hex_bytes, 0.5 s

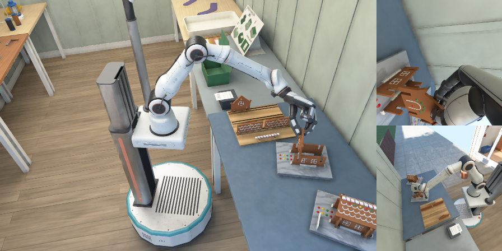R 477 1008 996, -6 65 -76, 100 -2 -9, 4, tips 21 51 176, 33 77 178, 9 75 178, -14 61 79, -31 60 72. Base. Camera 1218, -5 68 73, 100 8 0

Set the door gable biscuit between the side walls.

88080485D7EF8157BDFFF800800800800800800800800800800800800800800800800800800
